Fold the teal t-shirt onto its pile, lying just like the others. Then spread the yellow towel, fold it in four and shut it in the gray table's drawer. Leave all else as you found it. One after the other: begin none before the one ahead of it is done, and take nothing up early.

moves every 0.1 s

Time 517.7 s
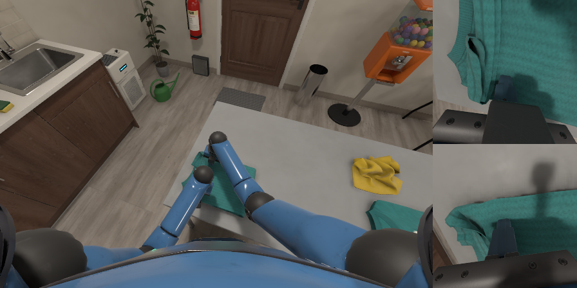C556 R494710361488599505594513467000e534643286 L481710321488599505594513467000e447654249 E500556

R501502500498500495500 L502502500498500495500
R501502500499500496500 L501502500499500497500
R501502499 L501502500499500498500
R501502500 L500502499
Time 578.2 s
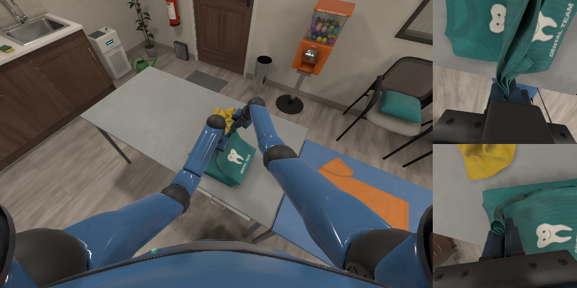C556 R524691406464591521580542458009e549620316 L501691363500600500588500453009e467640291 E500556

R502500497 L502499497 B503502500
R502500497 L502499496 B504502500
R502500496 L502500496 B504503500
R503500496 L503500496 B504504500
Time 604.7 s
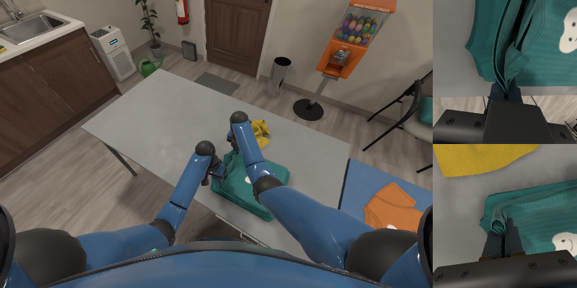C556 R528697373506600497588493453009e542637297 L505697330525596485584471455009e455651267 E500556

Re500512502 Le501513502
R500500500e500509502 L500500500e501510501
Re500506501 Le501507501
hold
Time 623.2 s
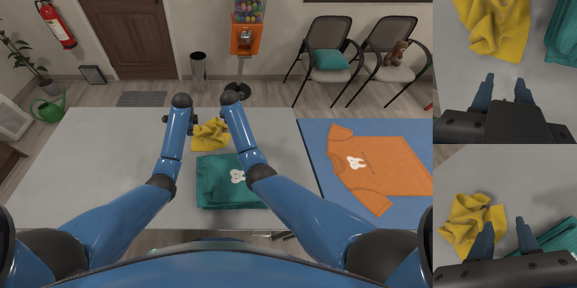C556 R521671398514594531592500460038e536630304 L469672387500598521501521402038e455637299 E500556

R500515500e500517500 L500515500e500517500
R500522500e500522500 L500522500e500522500
R500526500e500522499 L500525500e500522499
R500525500e500521499 L500525500e500521499
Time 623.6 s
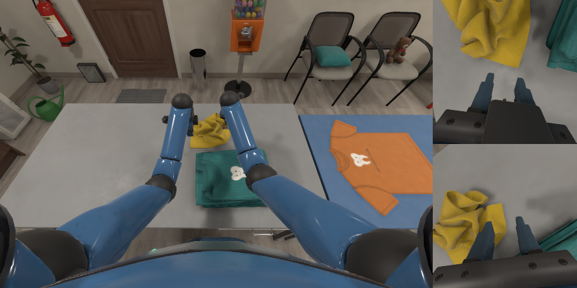C556 R521673398514594531592500460038e536629304 L469673386500598520501520402038e455636299 E500556

R500520500e500520500 L500520500e500520500
R500518500e500520500 L500518499e500520500
R500517499e500520500 L500517499e500520500
R500512499e500518500 L500512500e500518502
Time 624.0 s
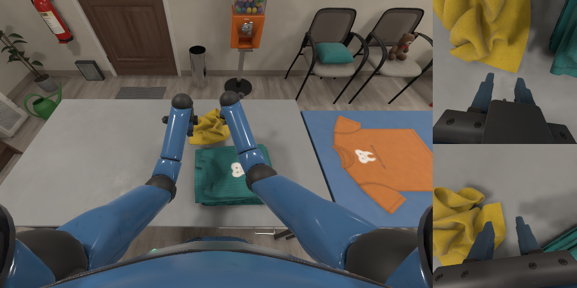C556 R521672398514594531592500460038e536629304 L469672386500598520501520402038e455636299 E500556

R500504500
hold
hold
hold
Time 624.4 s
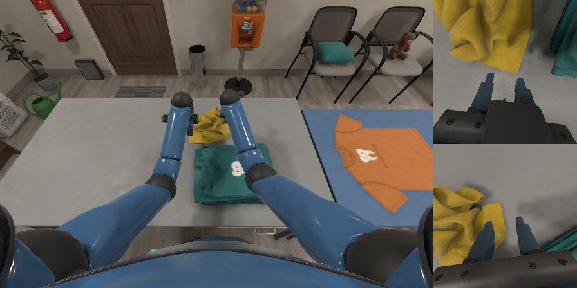C556 R521671398514594531592500460038e535630304 L469671387500598521501521402038e455637299 E500556

hold
R499502501 L500503500499501500500
R498504502 L500505500498501500500
R497506504 L501506501497500500500
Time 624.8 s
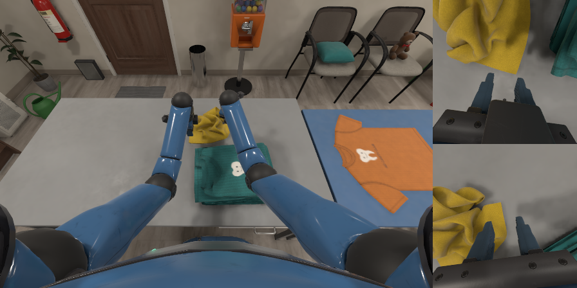C556 R521672399514594531592500460038e535630305 L469673387500598518501518402038e455636299 E500556

R497508505 L501508501497500500500
R497509505500499500500 L501510501496500500500
R496510505 L501511501496500500500
R495510506 L501511502496500500500
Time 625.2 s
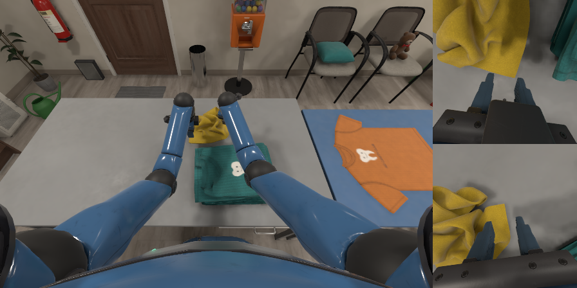C556 R519677401514594531592500461038e534628306 L469677387500599512501512401038e455634302 E500556

R495510507 L501511501496500500500
R496511507500499500500 L501510501495500499500
R496510506500499500497 L501511501495500499497
R496510506 L501511502496500500500
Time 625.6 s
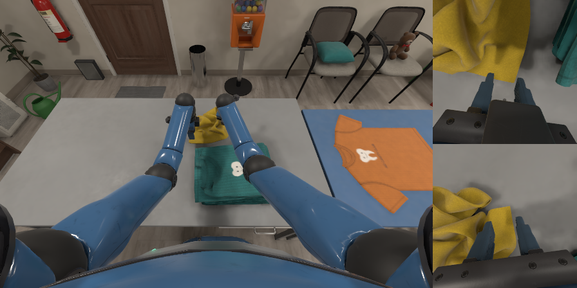C556 R517681404513594531592499462038e533625309 L470682388500600505501505400038e456631306 E500556

R496510506 L501511502496500500500
R496510506501499500500 L501511501496500500500
R497511504 L500511500497500500500
R498512502 L500511500
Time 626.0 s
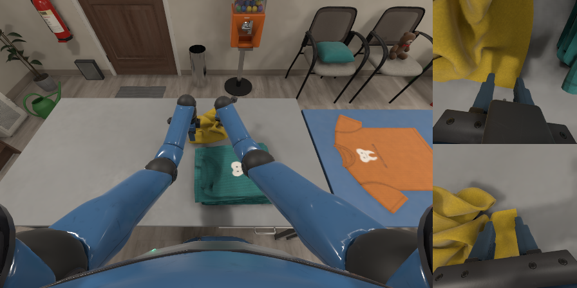C556 R516686407513594532593500462035e532621312 L470688388500600500501500400035e456628309 E500556

R500512500 L500511500
R500511500 L500511500
R500510500 L500510499
R500508500 L500508500
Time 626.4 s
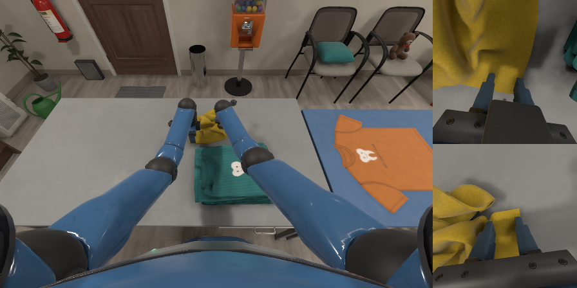C556 R516691407513594532593500463035e531619314 L470692388500600500501500400036e456627310 E500556

R501507500 L500506499
R501506499499500500500
L500504500
hold
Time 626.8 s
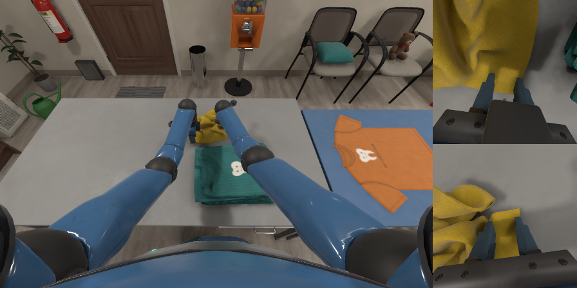C556 R515691408512594532593501463035e531619315 L470693389500600500501500400035e456627311 E500556

hold
R501506499499500500496 L500504500500500500496
hold
R501506499499500499500
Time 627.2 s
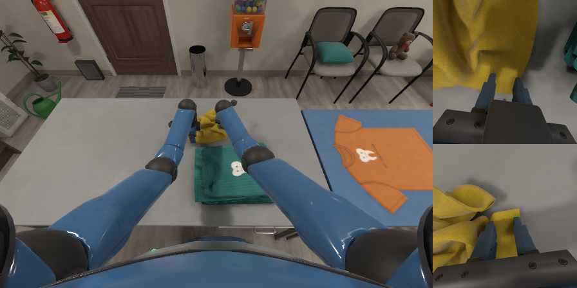C556 R515691408512594533593501463031e532619315 L470693389500600501501501400032e456628311 E500556

R501506499 L500504500499500500497
hold
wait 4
L500504500500500500503
hold
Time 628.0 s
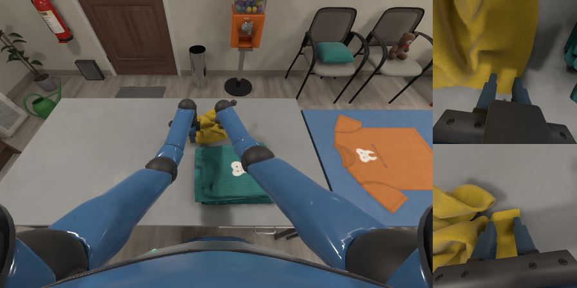C556 R515691408512594532593501463031e531619315 L470693389500600501501501400029e456628311 E500556

hold
hold
L500504500499500500497
hold
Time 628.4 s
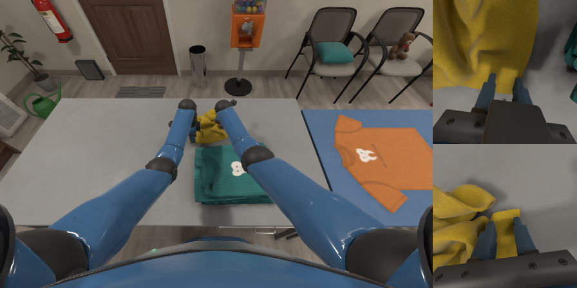C556 R515691408512594532593501463031e531619315 L470693389500600500501500400032e456627311 E500556

hold
hold
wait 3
L500504500500500500503
hold
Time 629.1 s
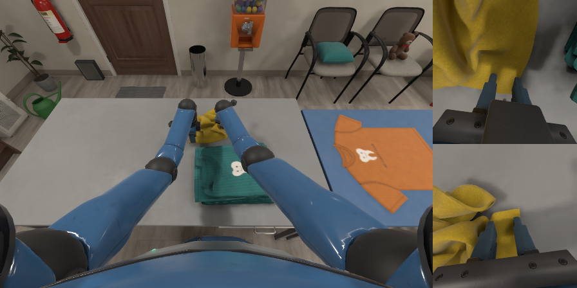C556 R515691408512594532593501463031e531619315 L470693389500600501501501400030e456628311 E500556

hold
L500504500499500500497
hold
hold
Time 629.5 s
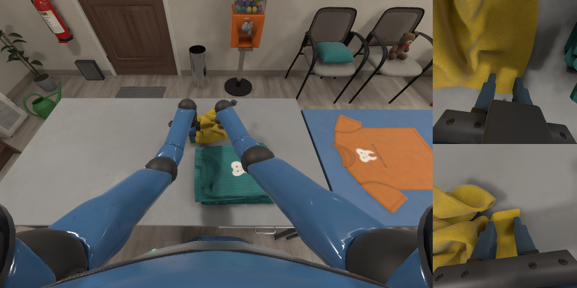C556 R515691408512594532593501463031e531619315 L470693389500600500501500400032e456627311 E500556

L500504500500500500509
hold
hold
hold
